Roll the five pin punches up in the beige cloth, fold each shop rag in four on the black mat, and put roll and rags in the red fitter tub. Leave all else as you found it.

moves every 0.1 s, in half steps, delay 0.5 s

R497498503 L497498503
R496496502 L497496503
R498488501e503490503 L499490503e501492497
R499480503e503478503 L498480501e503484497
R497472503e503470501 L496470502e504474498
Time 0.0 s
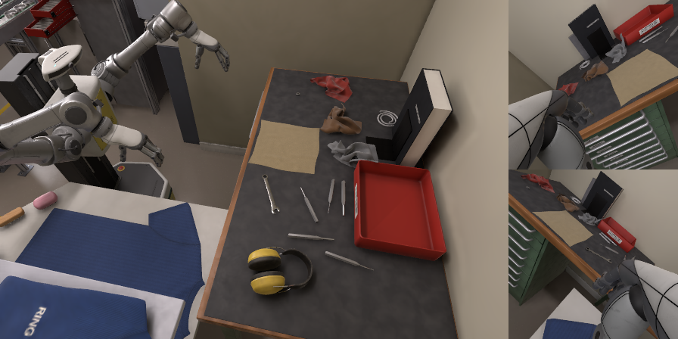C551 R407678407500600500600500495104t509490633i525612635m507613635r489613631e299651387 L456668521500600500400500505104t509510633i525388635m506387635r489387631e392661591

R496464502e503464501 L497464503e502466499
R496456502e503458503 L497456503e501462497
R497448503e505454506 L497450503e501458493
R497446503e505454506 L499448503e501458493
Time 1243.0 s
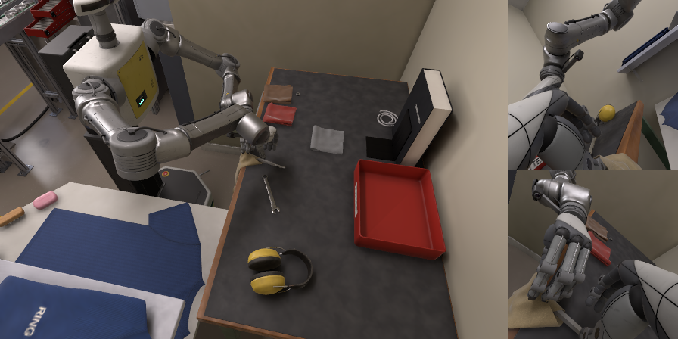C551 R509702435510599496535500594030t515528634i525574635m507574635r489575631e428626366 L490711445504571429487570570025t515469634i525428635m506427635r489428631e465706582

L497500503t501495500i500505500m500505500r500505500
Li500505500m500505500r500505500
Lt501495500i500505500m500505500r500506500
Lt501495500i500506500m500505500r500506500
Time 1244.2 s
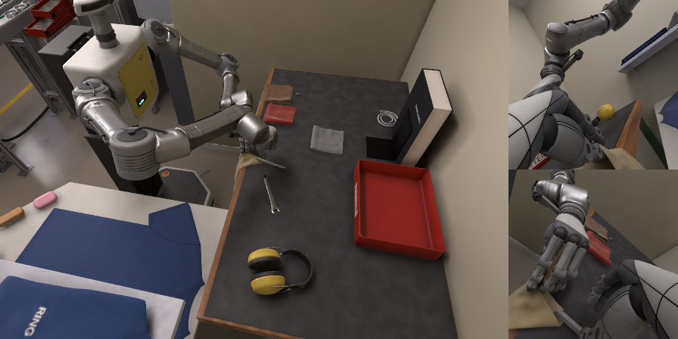C551 R509702435510599496535500594030t515528634i525574635m507574635r489575631e428626366 L489712447504571429487570570000t517456636i526444636m506447636r489448632e464706584

Lt503471487
L495500502t504471487
L494498505t504470487
L491496509t504471487
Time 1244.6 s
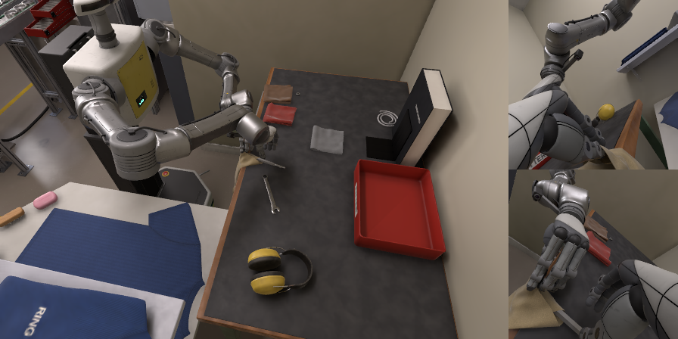C551 R509702435510599496535500594030t515528634i525574635m507574635r489575631e428626366 L489712447504571429487570570000t518455635i520443636m507449634r489449632e464706584

L487494510t504471487
L485494511t504471487
L487496510t504471487
L487496510t504471487
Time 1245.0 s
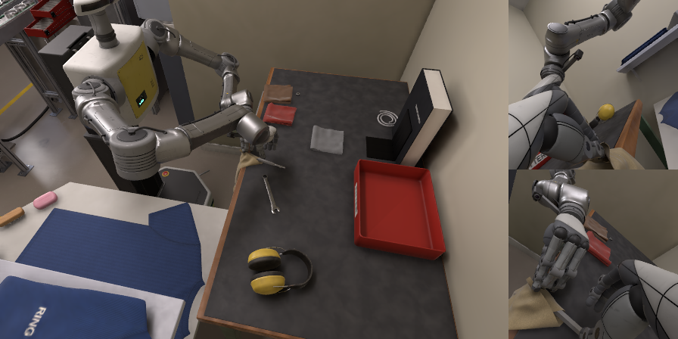C551 R510703435509599496535500594030t515528634i525574635m507574635r489575631e428626366 L489713447504571429487570570000t518455635i518444636m506452632r489449632e464706584

L487496510t504471487
L487496510t504471487
L487496510t504471487
L489496509t504471487
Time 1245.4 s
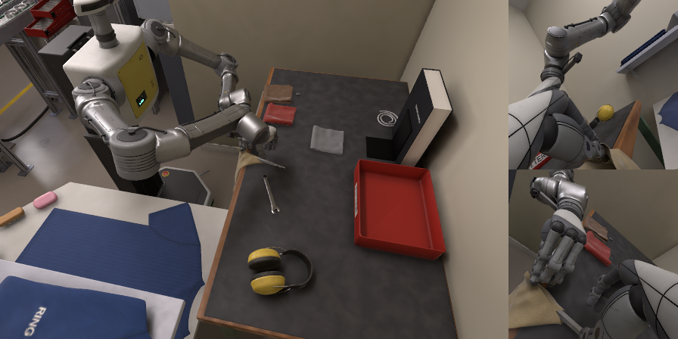C551 R509702435510599496535500594030t515528634i525574635m507574635r489575631e428626366 L487712449504571429487570570000t518455635i518444636m506452632r489449632e462707586

L491496509t504471487
Lt504471487
Lt504471487
Lt504471487
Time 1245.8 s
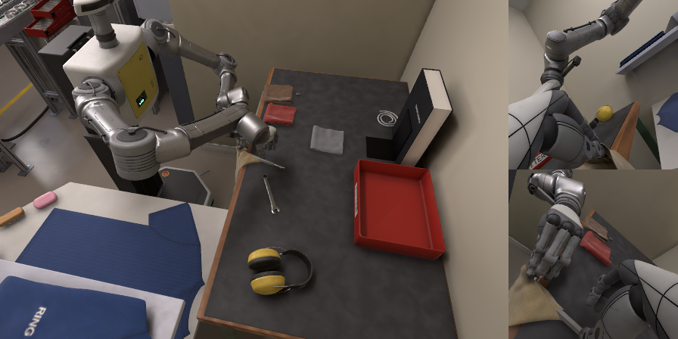C551 R509702435510599496535500594030t515528634i525574636m507574635r489575631e428626366 L484711451504571429487570570000t518455635i518444636m506452632r489449632e461708588

Lt504471487
Lt504471487
Lt504471487
Lt504471487
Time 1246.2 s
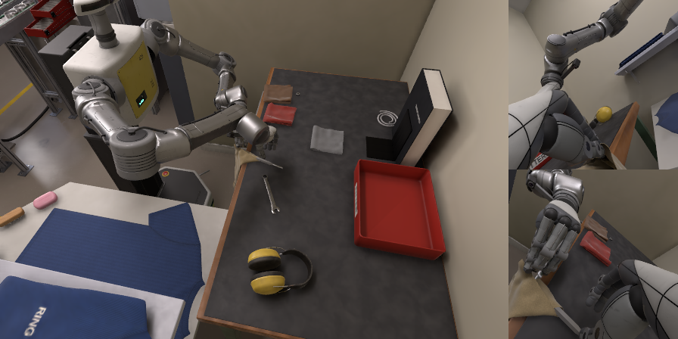C551 R509702435510599496535500594030t515528634i525574636m507574635r489575631e428626366 L483711452504571429487570570000t518455635i518444636m506452632r489449632e460708589

Lt504471487
Lt504471487
Rt499497501i499505501m500497498r500499500 Lt504471487
Rt498486502i498517503m499483487r500489495 Lt504471487
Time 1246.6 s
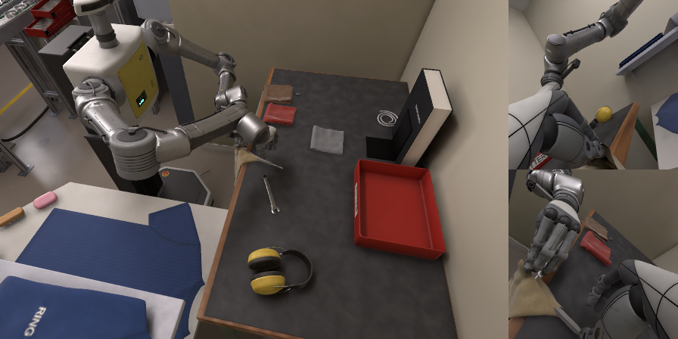C551 R509702435510599496535500594030t515528634i525574635m507574635r489575631e428626366 L483711452504571429487570570000t518455635i518444636m506452632r489449632e460708589

Rt495473501i496528501m499476469r499475477 Lt504471487
Rt495470499i493531498m500479456r500470455 Lt504471487
Rt497478498i494522496m501490464r501481453 Lt504471487
Rt498486497i496511497m501497477r501494464 Lt504471487
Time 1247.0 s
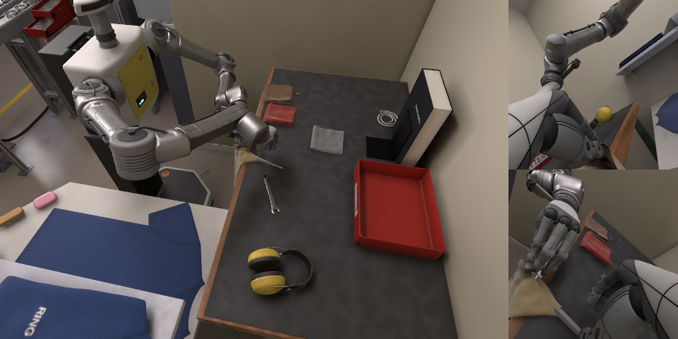C551 R509702435510599496535500594030t515528634i525574636m507574635r489575631e428626366 L483711452504571429487570570000t518455635i518444636m506452632r489449632e460708589

Ri498503499r500499486 Lt504471487
Rm500499494r501500493 Lt504471487
Rt500502500i499499500 Lt504471487
R497502503t501506501i500494501r500501497 Lt504471487
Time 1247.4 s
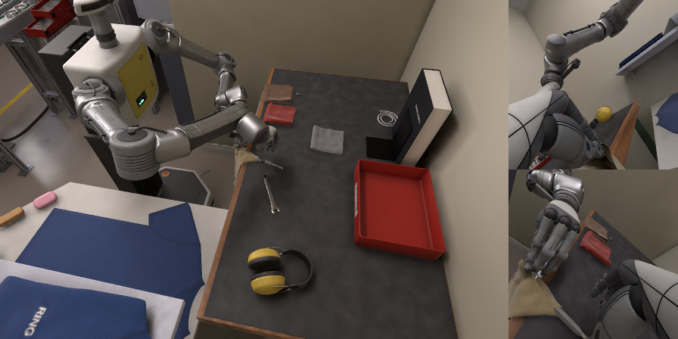C551 R509702435510599496535500594062t510499635i519606636m506548597r489545598e428626366 L483711452504571429487570570000t518455635i518444636m506452632r489449632e460708589

R498504505500502500500t501509501i500491501e507500506 Lt504471487
R497510508500504500500t502510500i500490500e507500506 Lt504471487
R497512508500506500500t502510500i500490500e507500506 Lt504471487
R497518508500508500500t502509499i500490497 Lt504471487
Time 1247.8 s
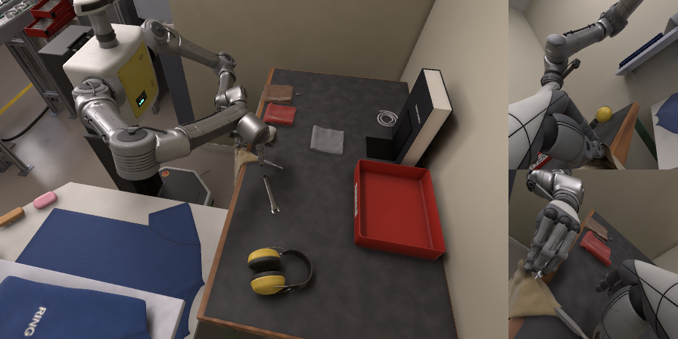C551 R509702435510599496535500594073t509490633i516612634m506547581r489543573e428626366 L483711452504571429487570570000t518455635i518444636m506452632r489449632e460708589

R498522510499510498500t502509495i500490493 Lt504471487
R498524510501510497500t502510492i500490490 Lt504471487
R497522508502508499500t502510490i500490491 Lt504471487
R495524504500506500500t502510492i500490494 Lt504471487
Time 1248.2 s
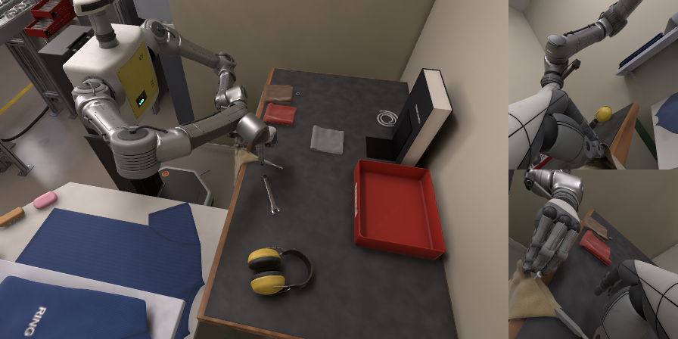C551 R509705436509600496537500593054t511503634i516598635m506547580r489544571e429626367 L483711452504571429487570570000t518455635i518444636m506452632r489449632e460708589

R496524502t502510496i501490498 Lt504471487
R496520502 Lt504471487
R498516501i501495500e510506507 Lt504471487
R498512501t501503500i501495500 Lt504471487
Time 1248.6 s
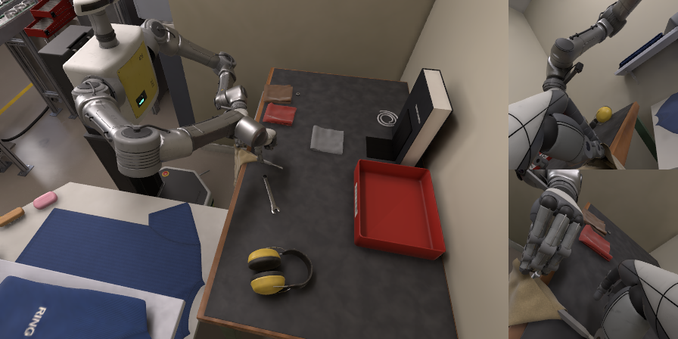C551 R509709437509599496543500590036t513514628i516586627m506547580r489544571e430626368 L483711452504571429487570570000t518455635i518444636m506452632r489449632e460708589

R499508503t500504500 Lt504471487
Lt504471487
R496500502t500501500 Lt504471487
Rt500504499i500495499m500500499r500500499 Lt504471487
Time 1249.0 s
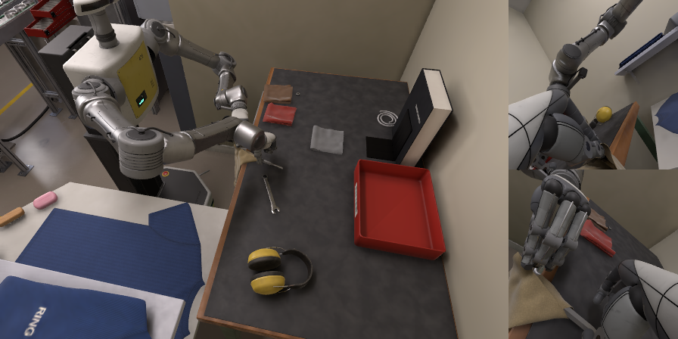C551 R509714438509599496545500589020t515524623i517575624m506547580r489544571e431628368 L483711452504571429487570570000t518455635i518444636m506452632r489449632e460708589

Rt501503500i499500500m500501500r501500500 Lt504471487
Rt500504499i500497499r500500499 Lt504471487
Rt500501500i500502500m500500501r500500501 Lt504471487
Rm500500501 Lt504471487
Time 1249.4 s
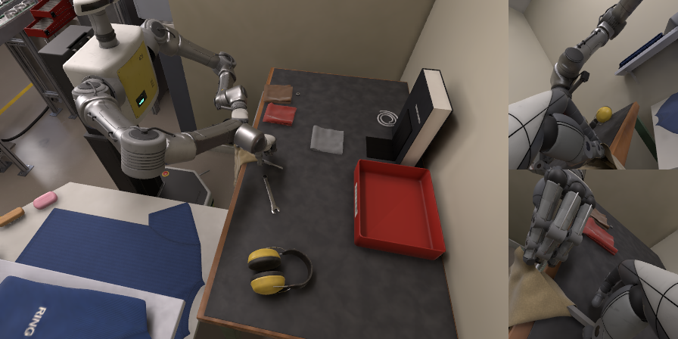C551 R509716438509599496545500589015t516528623i518571624m506547580r489544571e431628369 L483711452504571429487570570000t518455635i518444636m506452632r489449632e460708589

Lt504471487
Lt504471487
Lt504471487
Lt504471487
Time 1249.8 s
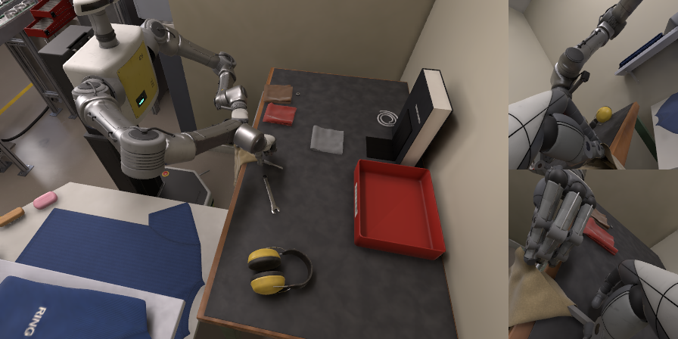C551 R509716438509599496545500589011t517531622i518570623m507547580r489543571e431628369 L483711452504571429487570570000t518455635i518444636m506452632r489449632e460708589

Lt504471487
Lt504471487
Lt504471487
Lt504471487
Lt504471487
Lt504471487
Lt504471487
R498500501 Lt504471487
R498504501 Lt504471487
R497508503 Lt504471487
R497514503 Lt504471487
R496516502 Lt504471487
R496514502 Lt504471487
R496508502 Lt504471487
Lt504471487
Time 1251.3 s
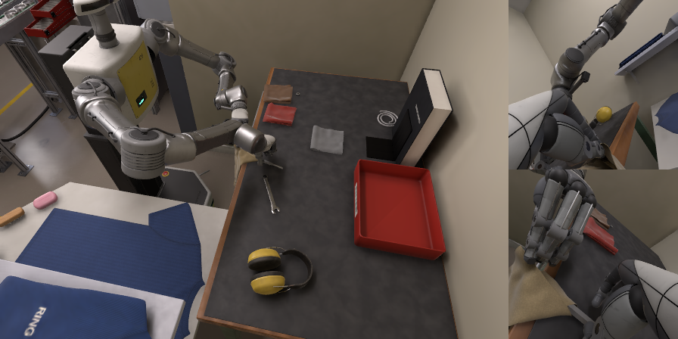C551 R509717438509599496545500589012t516531622i518571623m507547580r489544572e432629369 L483711452504571429487570570000t518455635i518444636m506452632r489449632e460708589

Lt504471487
Lt504471487
Lt504471487
Lt504471487
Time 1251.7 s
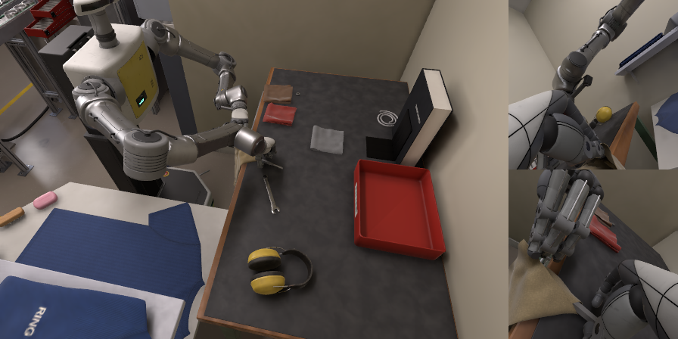C551 R509721438509599496545500589012t516531622i518571623m507547580r489544572e432631369 L483711452504571429487570570000t518455635i518444636m506452632r489449632e460708589

Lt504471487
Lt504471487
R496500502 Lt504471487
Lt504471487
R498502501 Lt504471487
Lt504471487
R499500503 Lt504471487
R497500503 Lt504471487
Lt504471487
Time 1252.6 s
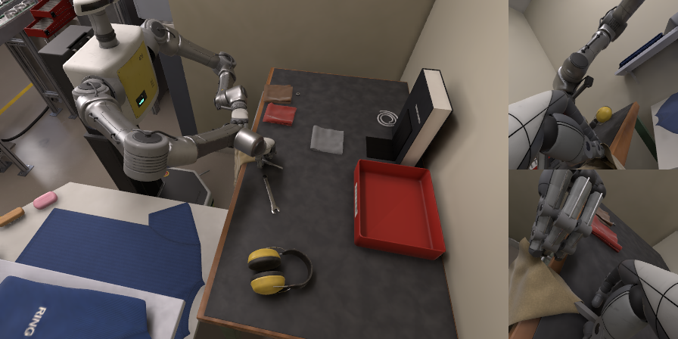C551 R509721438509599496545500589012t516531622i518571623m507547580r489544572e432631369 L483711452504571429487570570000t518455635i518444636m506452632r489449632e460708589

Lt504471487
Lt504471487
Lt504471487
Lt504471487
